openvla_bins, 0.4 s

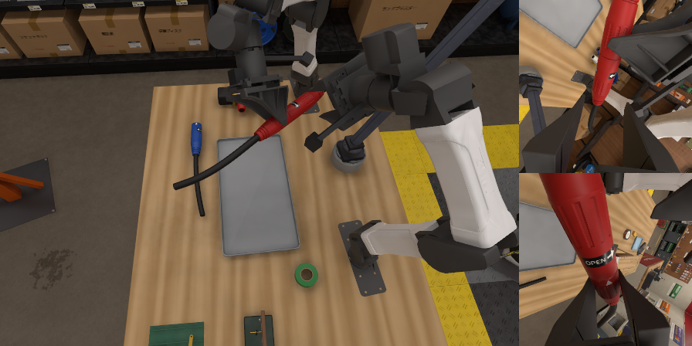R 41 -113 671, 17 96 22, 54 10 -84, 34. L 118 -141 633, -30 -25 92, -47 -80 -37, 56. Camera 1700, 1 -48 -87

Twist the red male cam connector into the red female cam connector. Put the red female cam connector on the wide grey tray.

100 166 179 157 61 135 81 134 135 120 128 127 130 191
